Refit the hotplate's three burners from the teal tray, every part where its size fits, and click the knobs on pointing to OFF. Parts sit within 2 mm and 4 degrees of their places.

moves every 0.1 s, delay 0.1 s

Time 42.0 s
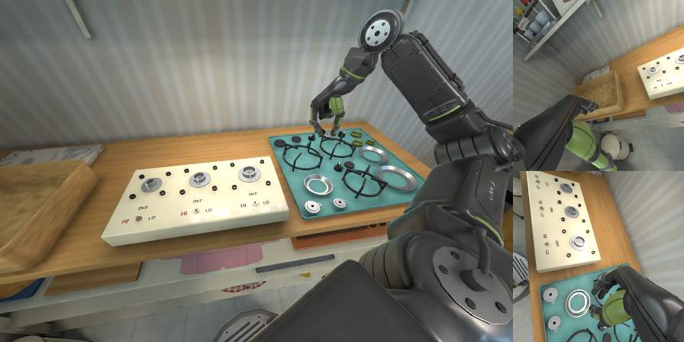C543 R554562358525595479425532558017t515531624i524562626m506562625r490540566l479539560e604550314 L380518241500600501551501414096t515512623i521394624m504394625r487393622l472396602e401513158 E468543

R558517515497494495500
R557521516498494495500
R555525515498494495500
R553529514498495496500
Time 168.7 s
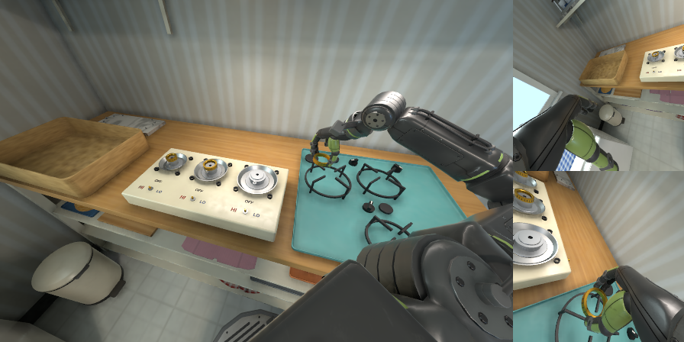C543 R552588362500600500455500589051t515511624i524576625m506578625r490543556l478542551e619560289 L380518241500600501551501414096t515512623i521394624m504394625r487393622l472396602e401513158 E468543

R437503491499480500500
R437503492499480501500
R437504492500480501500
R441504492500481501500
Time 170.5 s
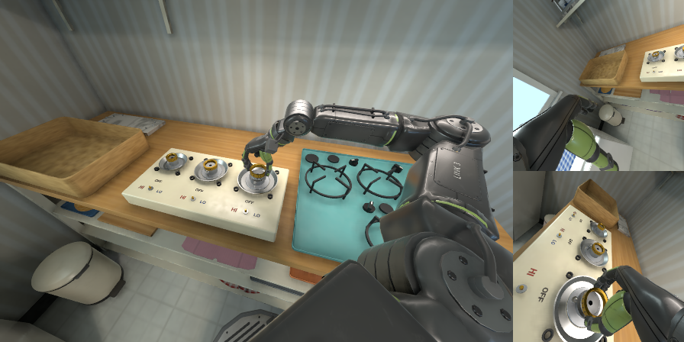C543 R502594355500600500415500552051t515511624i524576625m506578625r490543556l478542551e596549322 L380519241500600501551501414096t515512623i521394624m504394625r487393622l472396602e402513158 E468543

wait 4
R499501499
R497502498501499501500
R498502498
R500502499
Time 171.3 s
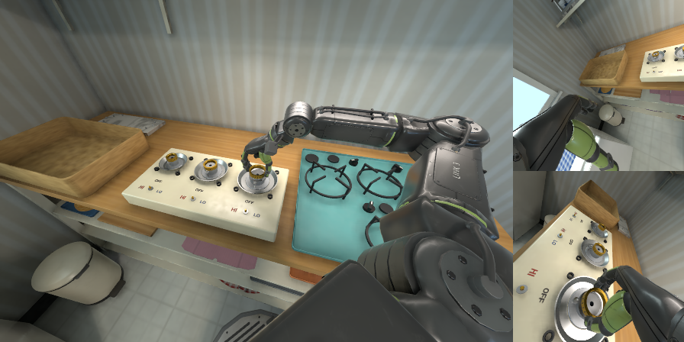C543 R501595354499600501414499551051t515511624i524576625m506578625r490543556l478542551e596549322 L380519241500600501551501414096t515512623i521394624m504394625r487393622l472396602e402513158 E468543

R500502500
R500503500
R500503500
R500503500
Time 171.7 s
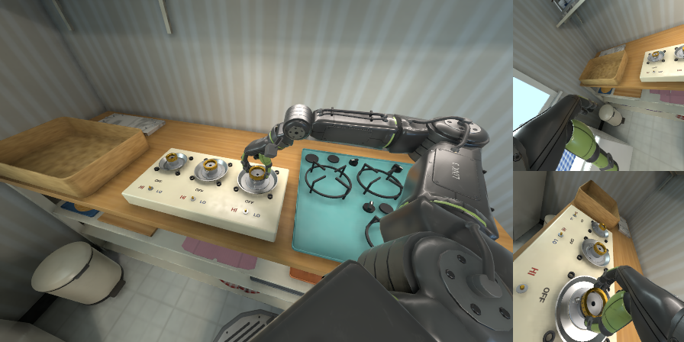C543 R501597354499600501414499551051t515511624i524576625m506578625r490543556l478542551e596549322 L380519241500600501551501414096t515512623i521394624m504394625r487393622l472396602e402513158 E468543

R500503500
R500503499
hold
hold
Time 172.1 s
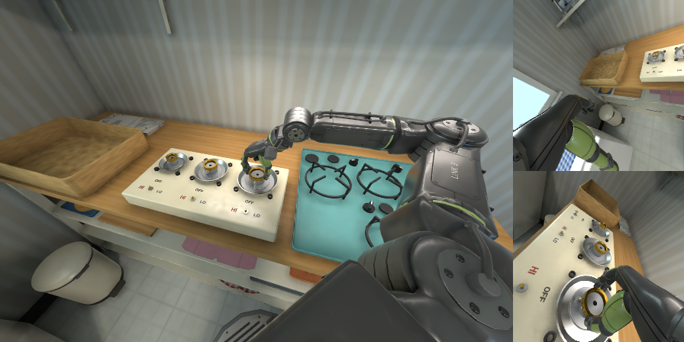C543 R501598354499600501414499551051t515511624i524576625m506578625r490543556l478542551e596550322 L380519241500600501551501414096t515512623i521394624m504394625r487393622l472396602e402514158 E468543

hold
Rt500510499i499495499m500496499
R501499500t500501500i500500501m500499500
Rt500498500i500502500m500502500
R501497501t500496500i500504500m500504500
R503492502500501500500t500494500i500510499m500508500r500499502l500499501
R508486505r500497503l501498504
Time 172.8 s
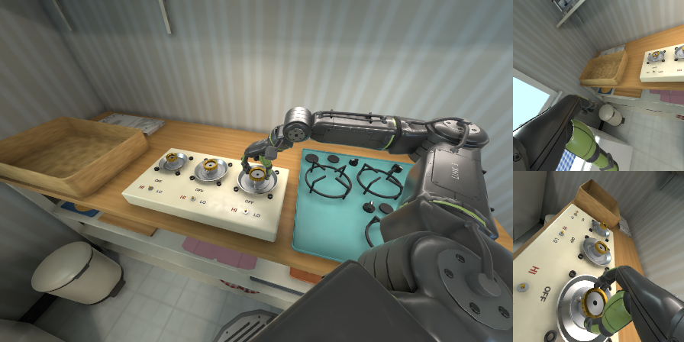C543 R501598354499600501414499551056t515509624i524578626m506580625r490543556l478542551e596550322 L380519241500600501551501414096t515512623i521394624m504394625r487393622l472396602e402514158 E468543

R524486513500503500500t500499500i500506500m500504500r500498506l500499503
R540488521499504500500t500502500i500501500r500499504l501498505
R549491526499505500500l500500503
R553494529500505500500r500500502l500500503
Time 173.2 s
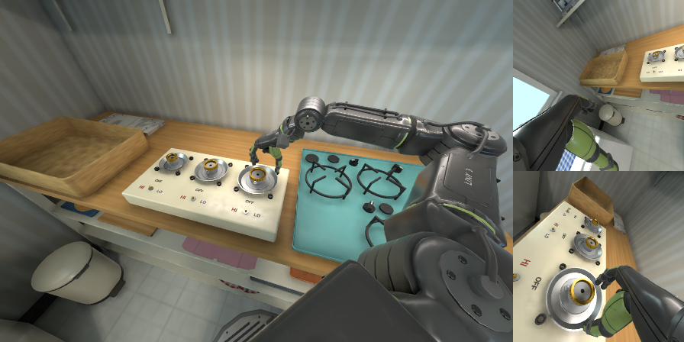C543 R511592360499600500416499555066t515505624i524587625m506586625r490540561l478540555e602551317 L380519241500600501551501414096t515512623i521394624m504394625r487393622l472396602e402513158 E468543

R554496530500506500500r500500502l500500502
R553497529500506500500r500500502
R553499529500506499500r500500502
R553500529500505499500r500500502l500500501
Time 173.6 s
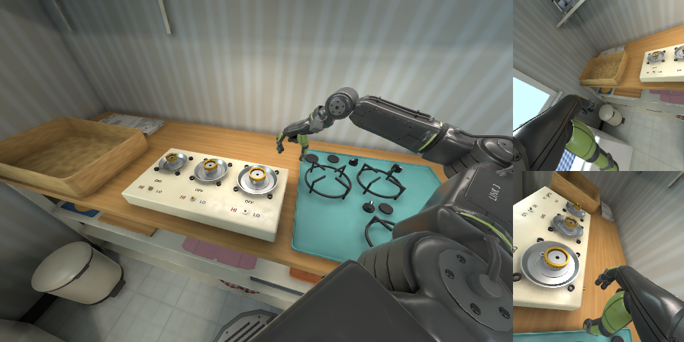C543 R534590372499600500421499562065t515507624i524586625m506586625r490540563l478540558e609553308 L380518241500600501551501414096t515512623i521394624m504394625r487393622l472396602e401514158 E468543

R552502529500505499500r500500502
R552505529500506499500
R551510528500506499500r500500501l501499501
R550514528500506500500
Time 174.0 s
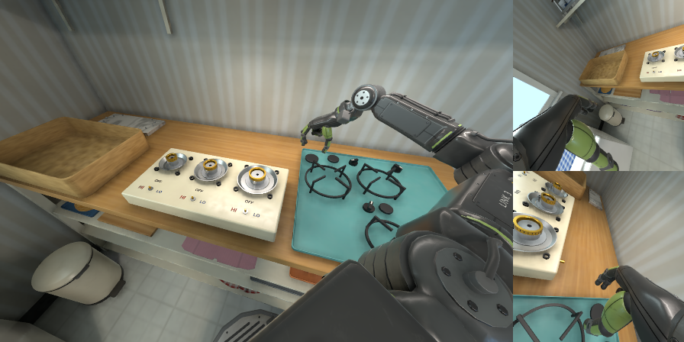C543 R558592385499600500427500568065t515507624i524586625m506586625r490540565l478540559e611554305 L380518241500600501551501414096t515512623i521394624m504394625r487393622l472396602e401514158 E468543

R549521527500505500500
R546525525500505499500
R538526521500505499500
R529524516501504499500
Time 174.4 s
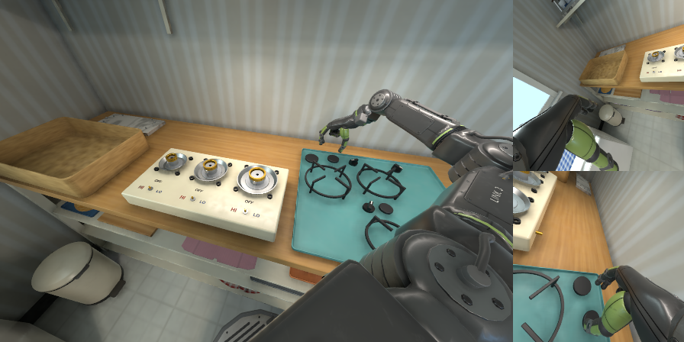C543 R580600396499600499432500574065t515507624i524586625m506586625r490540566l479539560e609554307 L380518241500600501551501414096t515512623i521394624m504394625r487393622l472396602e401514158 E468543

R517519509
R508512504
R502505501
hold
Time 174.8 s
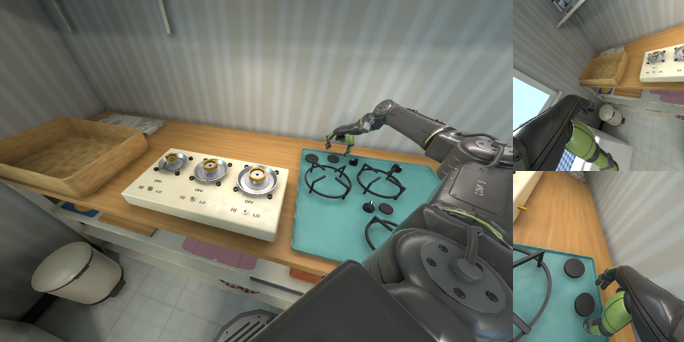C543 R589609401500600500435500576065t515507624i524586625m506586625r490540566l479539560e607555311 L380518241500600501551501414096t515512623i521394624m504394625r487393622l472396602e401514158 E468543

R499499500
R499499500500501500500
hold
hold
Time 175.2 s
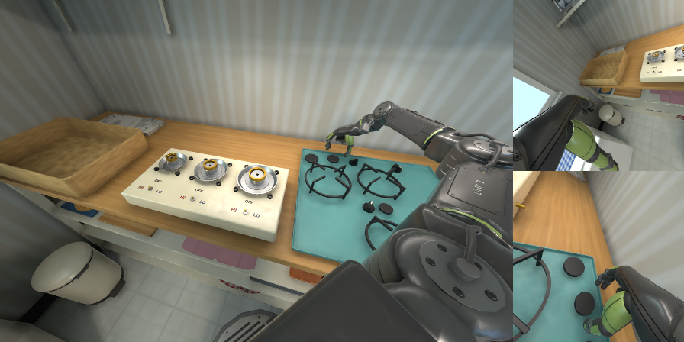C543 R589610402500600500436500577065t515507624i524586625m506586625r490540566l479539560e607555311 L380518241500600501551501414096t515512623i521394624m504394625r487393622l472396602e401513158 E468543

hold
hold
R499498499
R498498499
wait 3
R498507498t500504500i499498500m500499500
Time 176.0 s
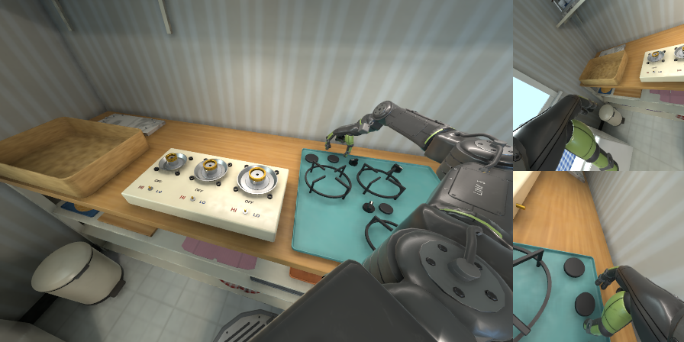C543 R589610401500600500436500577065t515507624i524586625m506586625r490540566l479539560e607555311 L380518241500600501551501414096t515512623i521394624m504394625r487393622l472396602e401513158 E468543

R496515497501500500500t501509500i499495500m500496500r500500498l500500498
R497517498t500504500i500498500m500498500r500500499l500500499
R498515499t500499500r500500501l500500501
R499512500i500502500m500501500r500500501l500500501
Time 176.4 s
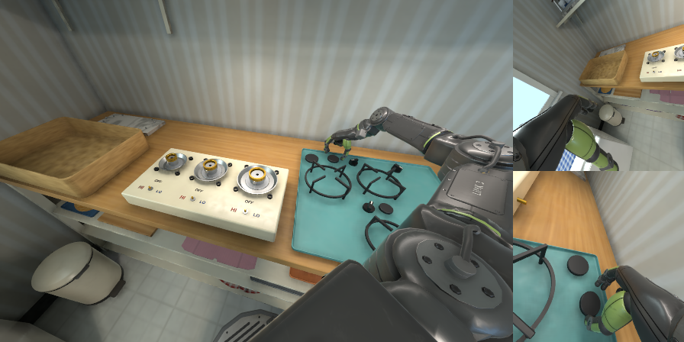C543 R588615401500600501436499577056t515513624i523583625m506584625r490540565l479539558e607555310 L380518241500600501551501414096t515512623i521394624m504394625r487393622l472396602e401513158 E468543

R499509500
R500505499i500501500
R499502499
hold
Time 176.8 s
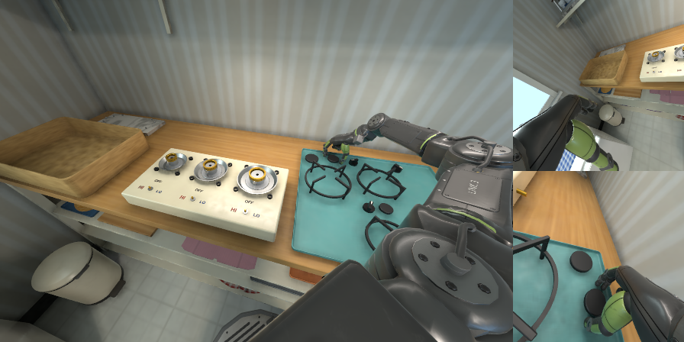C543 R588620401500600500436499577060t515509624i523585625m506585625r490540566l479539560e607556311 L380518241500600501551501414096t515512623i521394624m504394625r487393622l472396602e401513158 E468543

R499500500
hold
hold
hold
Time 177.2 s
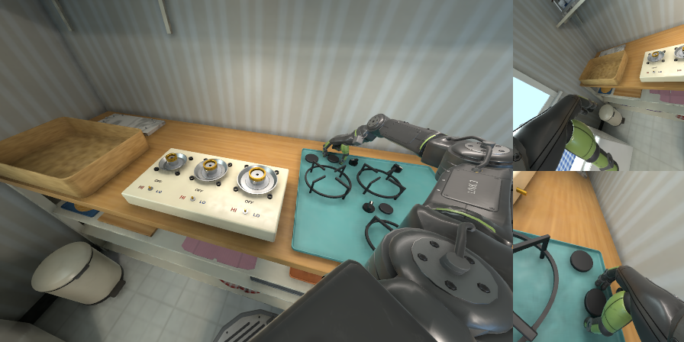C543 R588620401500600501436499577060t515509624i524585625m506585625r490540566l479539560e607556311 L380518241500600501551501414096t515512623i521394624m504394625r487393622l472396602e401513158 E468543

Rt500505500i500495500m500495500
hold
Rt500505500i500495500m500495500
Rt500504500i500495500m500495500
Rt500504500i500495500m500495500
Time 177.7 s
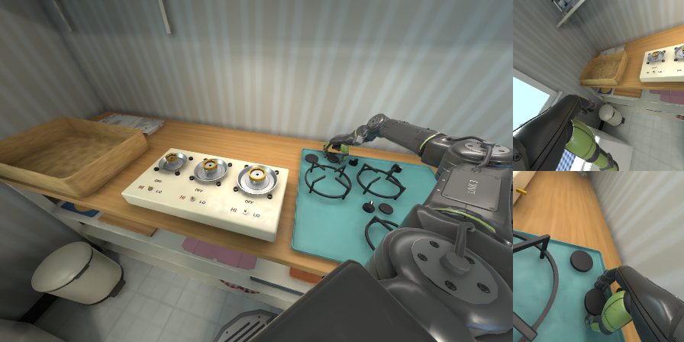C543 R588620401500600501436499577051t515514624i524580625m506580625r490540566l479539560e607556311 L380518241500600501551501414096t515512623i521394624m504394625r487393622l472396602e401513158 E468543

Rt500504500i500495500m500495500
Rt500499500i500495500m501500500
Rt500500499i499500500m501500500
Rt500507499i500498500m500497499r500500499l500500499
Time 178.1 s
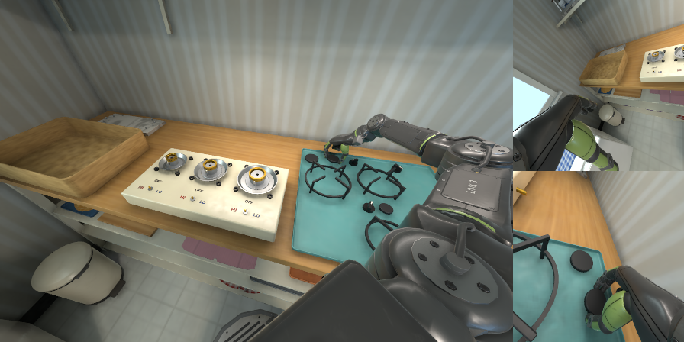C543 R588620401500600501436499577046t515514625i524575625m506577625r490540566l479539560e607556311 L380518241500600501551501414096t515512623i521394624m504394625r487393622l472396602e401513158 E468543

Rt501515498i499496499m500493498r500500497l501500497
Rt501519498i500492499m499491498
Rr500500497
Rt501517497i499491499m500490498r500500497l501500497
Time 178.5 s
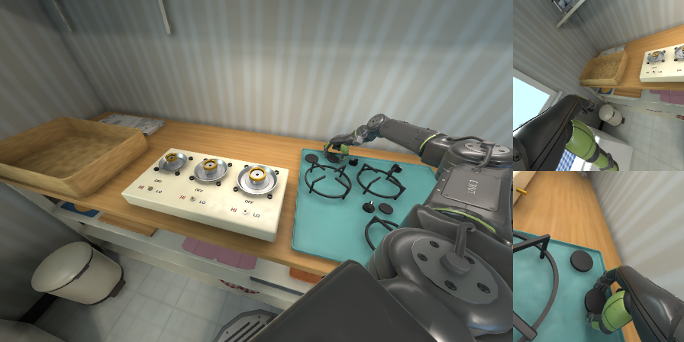C543 R588620401500600501436499577043t515517624i524575625m506576625r490540563l479539557e607556311 L380518241500600501551501414096t515512623i521394624m504394625r487393622l472396602e401513158 E468543

hold
Rr500500497
Rt501517497r500500497l500500498
hold
R498494499
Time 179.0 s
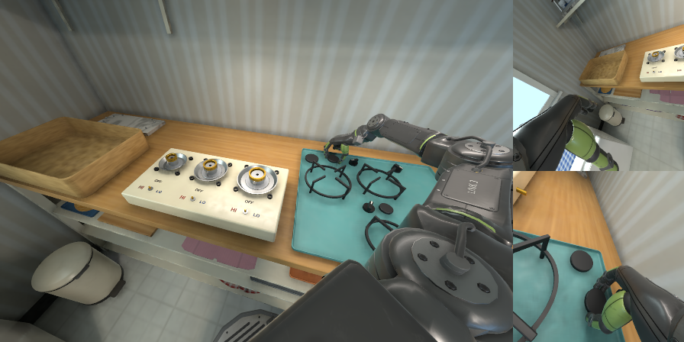C543 R588620401500600501436499577043t515517624i524574626m506576625r491540560l479539554e607556311 L380518241500600501551501414096t515512623i521394624m504394625r487393622l472396602e401513158 E468543

R497485499500499500500r500501498l500501499
R489472497500498500500
R476459493500496500500
R463452490500494500500r499501499l500501499
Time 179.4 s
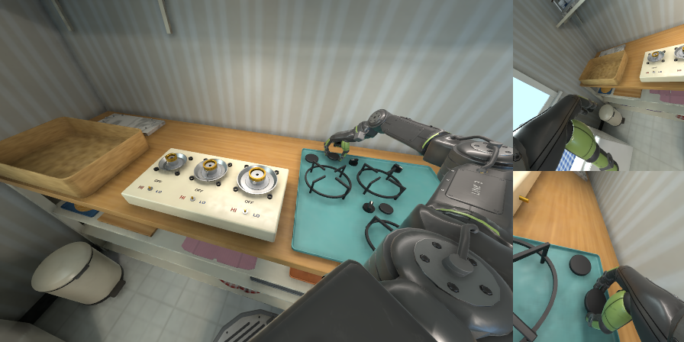C543 R586614400500600500435499576043t515517624i524574626m506576625r491540557l479540552e607555310 L380518241500600501551501414096t515512623i521394624m504394625r487393622l472396602e401513158 E468543

R454453487500493500500
R448460486500493500500
R443467485500493500500r500502499l500501499
R439473483499492500500
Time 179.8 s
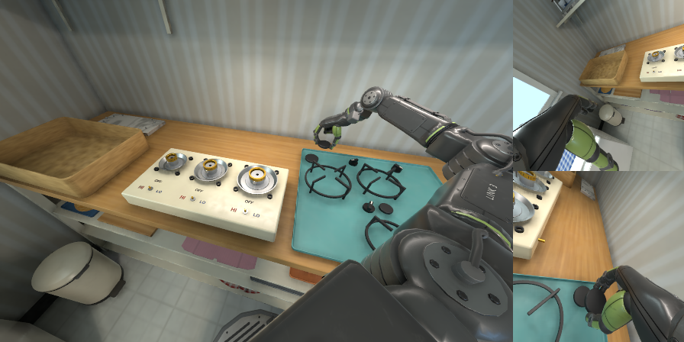C543 R567595395500600501428499569043t515517624i524574626m506575625r490541557l478541552e608554309 L380518241500600501551501414096t515512623i521394624m504394625r487393622l472396602e401514158 E468543

R438479482499492500500
R436485482500491500500
R436491482500491500500e482493519 Le500500500
R434495482500492500500e479491520
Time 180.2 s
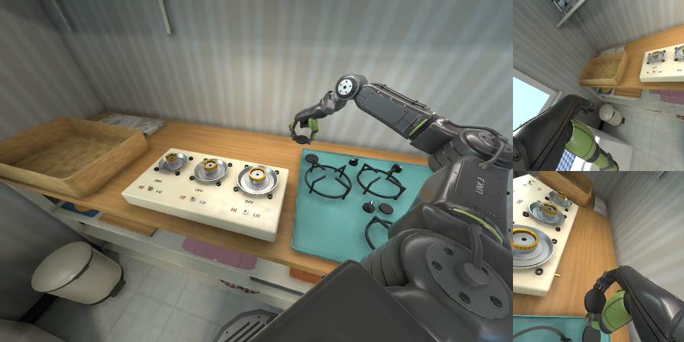C543 R540586388500600500420500559043t515517624i524574626m506575625r490543556l478542551e603553315 L380518241500600501551501414096t515512623i521394624m504394625r487393622l472396602e401513158 E468543

R434496482500492500500
R435499481500492501500
R435500481500492501500
R436501482500492500500
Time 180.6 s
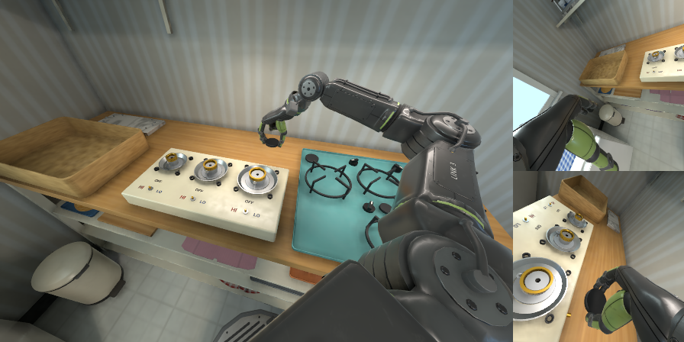C543 R512585380500600500413500549043t515517624i524574626m506575625r490543556l478542551e592549325 L380518241500600501551501414096t515512623i521394624m504394625r487393622l472396602e402513158 E468543

R435502481500491500500e458495523
R437503482500492500500e456494520
R437504482500492500500e452495518
R442505483500492501500e455499514
